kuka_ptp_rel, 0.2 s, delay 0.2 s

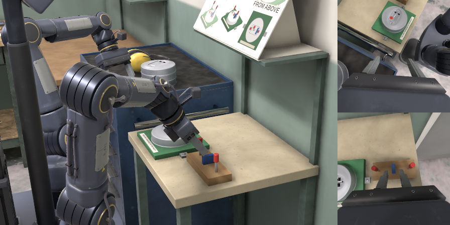R joints -40 5 1 120 -50 50 66, 405 -83 79, 57 0 -82, 0 -100 0, 32. L joints 33 -14 1 98 13 90 -99, 300 335 149, 20 -46 -87, -91 -41 0, 80. Torso joints 375. Base. Camera -62 -1206 684, 30 88 -38, 94 -34 -4

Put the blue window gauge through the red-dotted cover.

R: PTP_REL {A1 0.69, A2 1.63, A3 -0.71, A4 0.16, A5 -1.53, A6 -2.01, A7 1.07}
